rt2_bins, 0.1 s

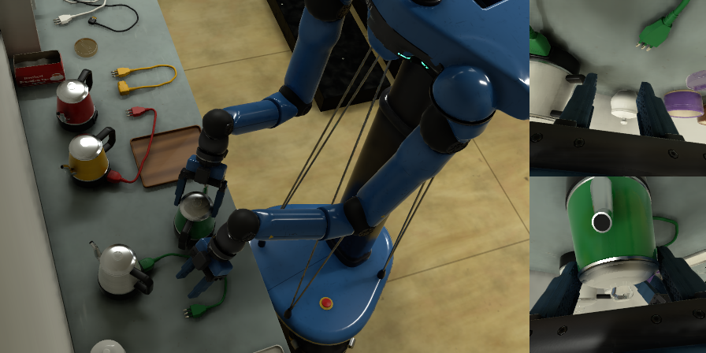R 505 -77 127, 47 39 -79, -64 77 0, 89. L 624 87 97, 61 -1 -79, 2 100 0, 48. Base. Camera 1030 678 1708, -38 -39 -84, -82 55 12

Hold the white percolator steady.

0 126 117 128 129 128 116 43 128 128 128 128 128 128 124 128 128 128
